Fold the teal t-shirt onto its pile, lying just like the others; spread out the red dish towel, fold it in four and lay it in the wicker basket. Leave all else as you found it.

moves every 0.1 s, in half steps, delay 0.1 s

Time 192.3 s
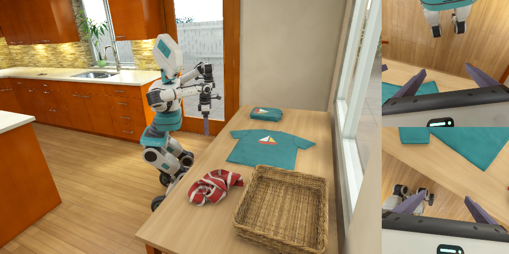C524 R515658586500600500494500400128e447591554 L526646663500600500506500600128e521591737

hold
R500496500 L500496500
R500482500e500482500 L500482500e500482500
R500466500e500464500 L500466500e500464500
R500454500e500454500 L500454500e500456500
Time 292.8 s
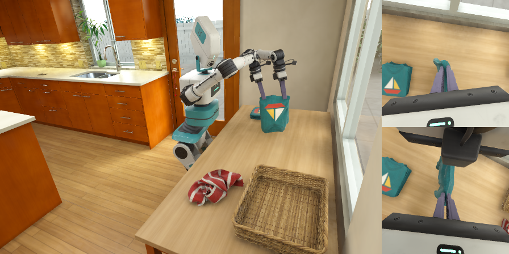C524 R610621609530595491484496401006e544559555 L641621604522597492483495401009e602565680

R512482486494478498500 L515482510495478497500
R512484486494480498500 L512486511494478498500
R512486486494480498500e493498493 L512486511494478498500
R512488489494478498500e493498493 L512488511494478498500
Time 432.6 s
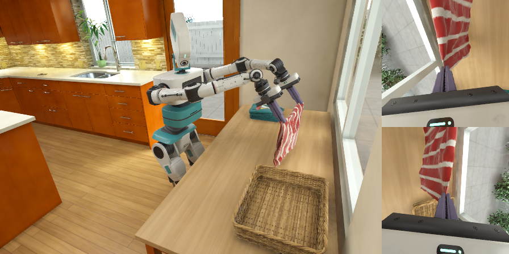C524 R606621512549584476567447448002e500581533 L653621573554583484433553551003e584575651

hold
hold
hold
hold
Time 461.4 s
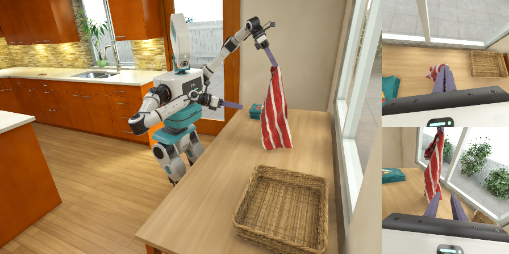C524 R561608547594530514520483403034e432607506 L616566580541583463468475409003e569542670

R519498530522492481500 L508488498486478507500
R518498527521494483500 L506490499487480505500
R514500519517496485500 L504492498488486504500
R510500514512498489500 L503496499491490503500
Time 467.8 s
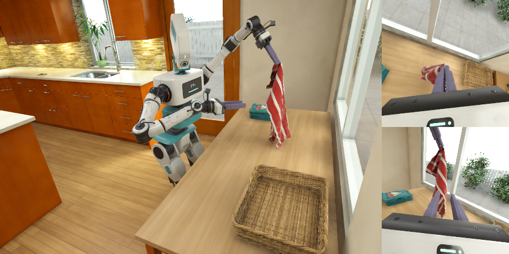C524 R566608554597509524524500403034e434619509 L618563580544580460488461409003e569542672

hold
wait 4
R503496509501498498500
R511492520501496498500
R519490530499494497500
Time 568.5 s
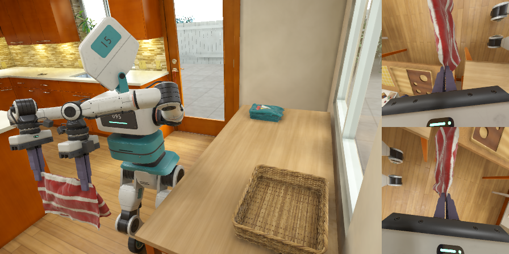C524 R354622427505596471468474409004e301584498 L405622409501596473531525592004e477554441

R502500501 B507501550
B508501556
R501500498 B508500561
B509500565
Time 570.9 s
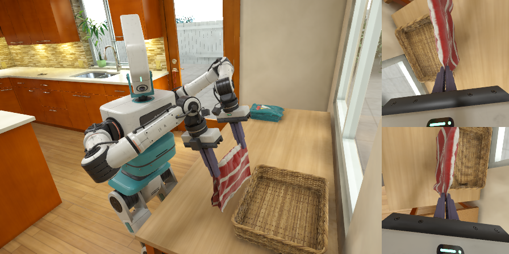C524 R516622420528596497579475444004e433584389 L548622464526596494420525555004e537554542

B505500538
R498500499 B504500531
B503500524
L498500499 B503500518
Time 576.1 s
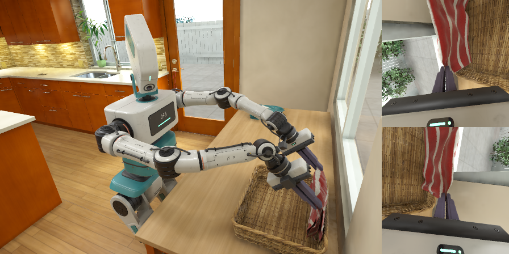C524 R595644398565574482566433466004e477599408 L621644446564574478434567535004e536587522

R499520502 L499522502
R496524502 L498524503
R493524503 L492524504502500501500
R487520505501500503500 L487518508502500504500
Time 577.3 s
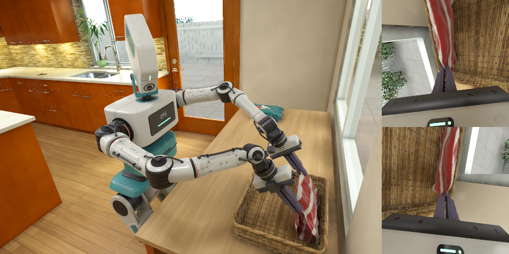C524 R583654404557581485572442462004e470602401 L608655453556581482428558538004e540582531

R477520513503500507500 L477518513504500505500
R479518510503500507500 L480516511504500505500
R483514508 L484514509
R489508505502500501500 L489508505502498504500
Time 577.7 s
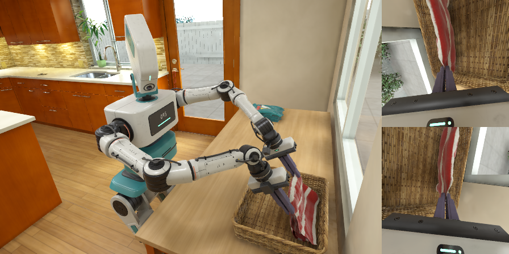C524 R578658407554583487574446461004e469604399 L603658455553583484426555539004e541582533

R496504502502500501500 L495504504
hold
hold
L500500500
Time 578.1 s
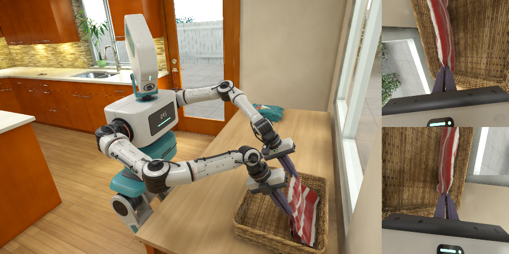C524 R577659408553584488575447460004e468604399 L602659456552584485425553539004e541582534

hold
R497500501
R494504501 L496504502
R491508503501500503500 L492508504502500501500
R487514505502500504500 L487514508502500504500
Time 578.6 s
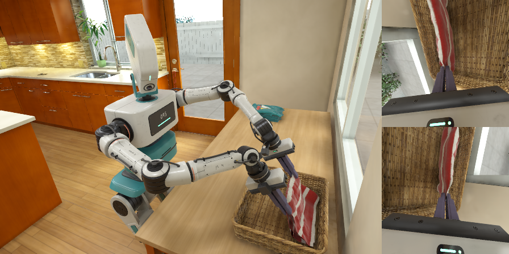C524 R576660408553584488575447460004e467604398 L602660456552584485425553539004e541582534

R482518509502500504500 L482518509502500504500
R478524511501500506500e495498494 L478522511502500504500
R475526512503500507500e495498494 L477524513504500505500
R477524513503500507500e493508496 L477526513503500507500
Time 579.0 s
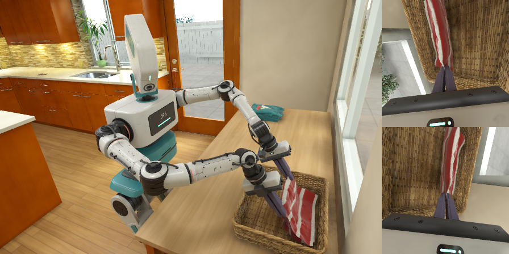C524 R572664410550586489577450460004e466605397 L598664458549586486424550540004e541582535

R475526512504500505500e490514493 L475528512503500507500
R475528512504500505500e490512493 L475528512504502505500
R478528511503500507500 L477528513504500505500
R477528513503500507500 L478528514503500507500
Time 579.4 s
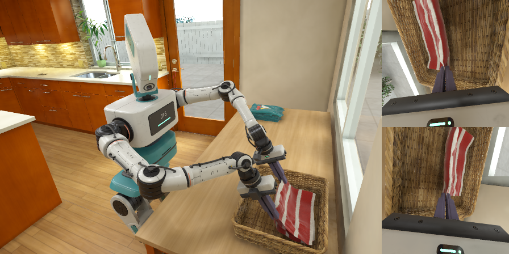C524 R567670413547588491579454458004e464607396 L592670461545588488422546542004e542583536

R477528513503500507500 L479528513503500507500
R478528511503500507500 L478528511504500505500
R478528511504500505500 L478528511504500505500
R478530511504500505500 L477530513503500507500
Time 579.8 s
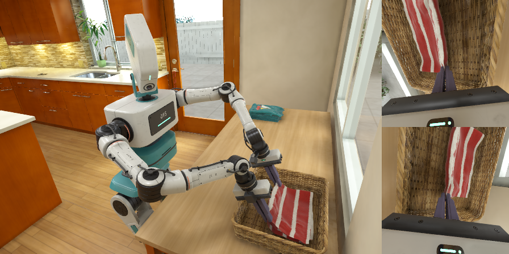C524 R562676415542590493581459457004e463610395 L587676464542590490420542543004e543585537

R478528511504500505500 L477528513503500507500
R480524511502500504500 L480524511
R482522509501500503500 L483520508502500501500
R486516507501500503500 L486516507502500501500
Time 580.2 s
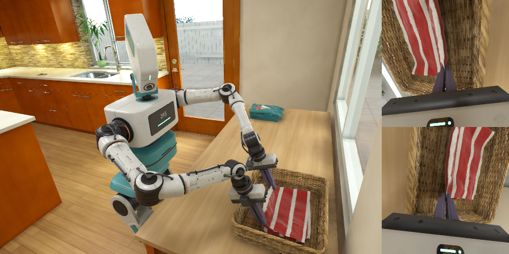C524 R557682418540592494582462457004e461612394 L583682466539592491419539544004e543587538

R491510503 L491510506
R496504502 L496506502
L499502502
hold
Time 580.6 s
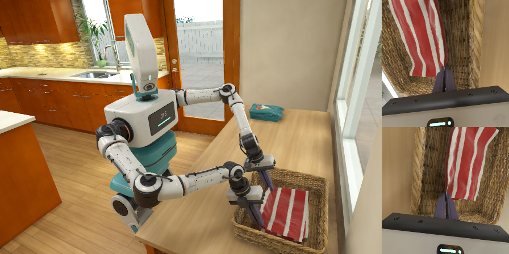C524 R556684418539592495582463456004e460613394 L581684467538592492419538544004e543587538

hold
R500498500500500500515 L500498500500500500516
R500496500 L500496500
R500494500 L500496500
L500496500
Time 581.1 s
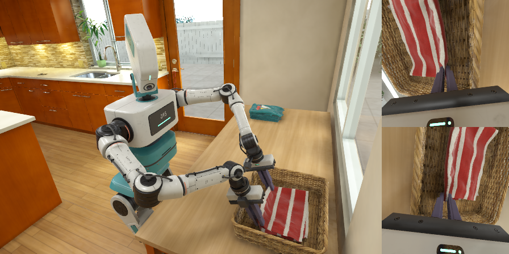C524 R556683418539592495582463456019e460613394 L581683467538592492419538544017e543587538

R500498500
hold
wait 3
R497498498500500500503 L501498506500500500503
R495498494500500500505 L502496511500500500505
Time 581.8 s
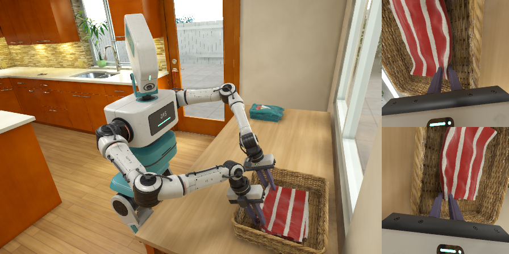C524 R556683418539592495582463456019e460613394 L581683467538592492419538544020e543587539

R491494492 L505494518
R489492488500500500507 L507494522
R487490484 L510490528
R485486483 L512486532501500503504
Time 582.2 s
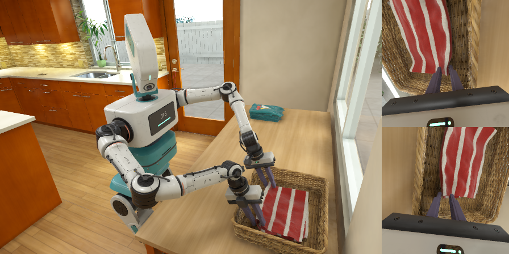C524 R554681417539592494582463456026e458612392 L582682470538592491419538544025e544585542

R488482485 L513482528
R492480487 L509480523500500500500e499478519
R495478494e495482494 L504476515e497478515
R496474499500500500503 L498474506
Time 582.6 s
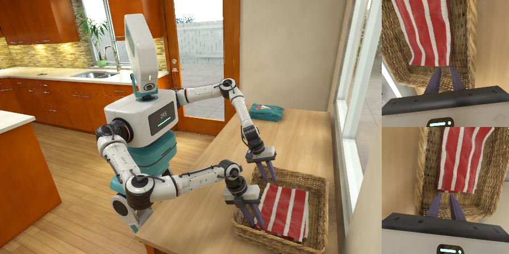C524 R551678413539592494582462457026e455611390 L585678477538592491418538544029e545582548

R497470501 L499472504
R496472502500500500504 L498470503500500500503
R497468501 L498468503
R497466501 L498466503
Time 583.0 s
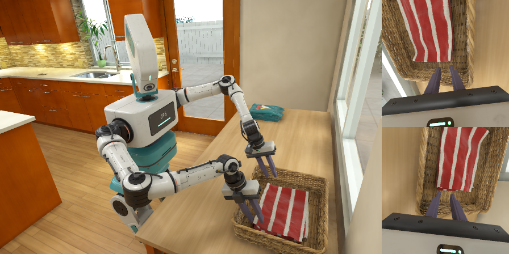C524 R550672413539592494582462457030e454607388 L584672478538592491418538544029e544578551

R498462503 L498462503
R498462503 L498462503
R497464501 L497464501
R497468501 L497468501
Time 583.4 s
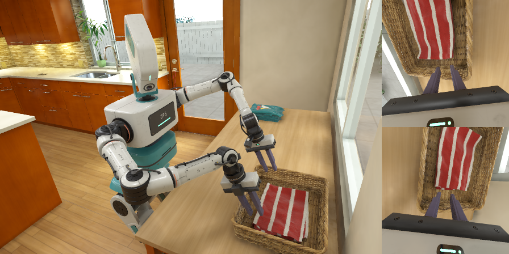C524 R550664414540592494582462457030e454604388 L584664479538592491418538544032e544575553

R497474501 L499474502
R497482501 L499482502
R500490500 L499492502
hold
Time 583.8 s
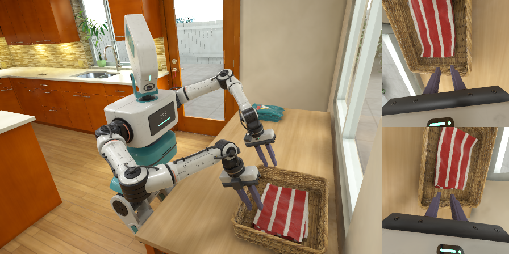C524 R549658414539592494582462457030e454602388 L583658479538592491418538544032e543572554

hold
hold
R496492502501498503507 L496490499502500501506
R492482504502498504518 L490480500502498504517
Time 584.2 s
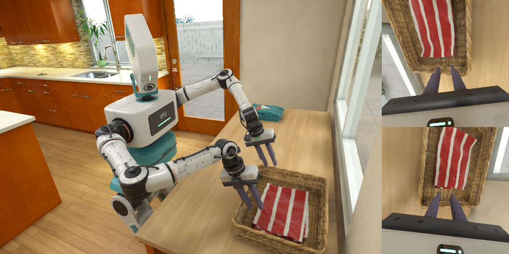C524 R549657414539592495582463457030e454601388 L583658479538592492418537544032e543572554

R487470508504500505500 L484468502502498504500
R482462512503500507533 L478462504504498505532
R477454516504498508500 L472454505504498508500
R474450521504496508518 L466448504505498511515
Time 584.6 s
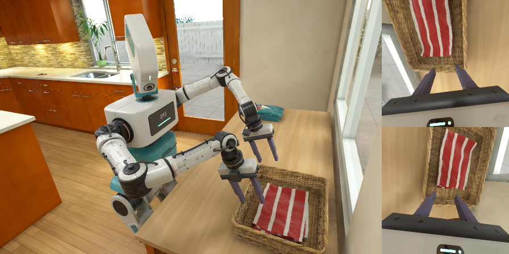C524 R546650416535594497584467457063e454599388 L579650479534594494416533543064e542569555

R471450521506498509500e500468500 L463448504505498511500e487470498
R471450521506498509515 L462450503504498508515
R470454523503498507500 L459454506504498505500
R468456526501500503515 L456456504502500504515
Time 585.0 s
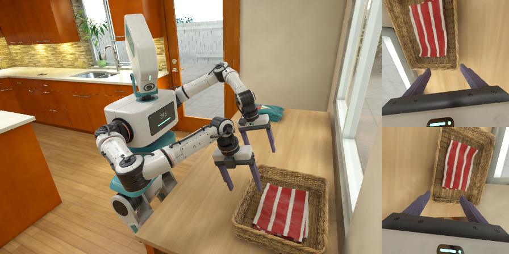C524 R540639421530595501586474457095e454593388 L571639480528596497414527543095e539563555

R466456528 L454456503
R466458528500500500512 L453460505500500500512
R469466527 L456466504
R472470527502500501505 L462470503500498500505
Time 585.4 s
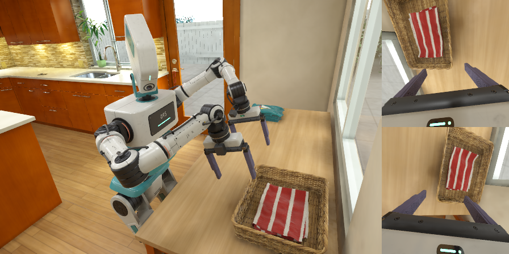C524 R532630426529596501586474457122e452588387 L561630481528596498414526543123e536557557

R479478520 L470478501
R485486514 L477486501
R493494507 L487494501
hold
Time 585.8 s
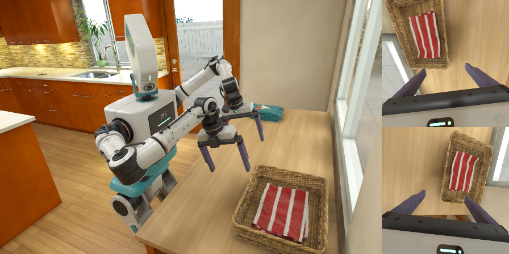C524 R528626431529596501586474457128e452586387 L555626481528596498413526543128e534554558

R500500500
hold
hold
hold
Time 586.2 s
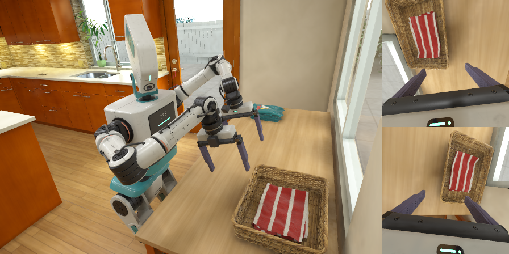C524 R528626431529596502586475457128e452586387 L555626481528596498413526542128e534554558

hold
hold
hold
hold
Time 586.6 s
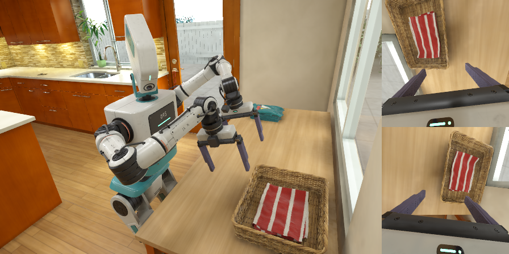C524 R528626431529596502586475457128e452586387 L555626481528596498413526542128e534554558

done
